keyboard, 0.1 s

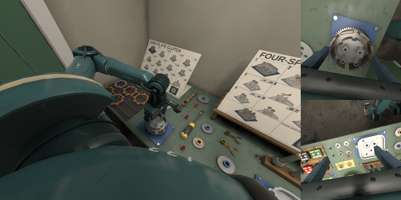R 438 146 -279, 0 100 0, -72 0 69, 110. L 29 418 271, 0 100 -1, -69 -1 -73, 104. Base. Head 44 46. Camera 497, 0 72 69, 100 0 0

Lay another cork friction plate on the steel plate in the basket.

L> a5 r7 w11 z2
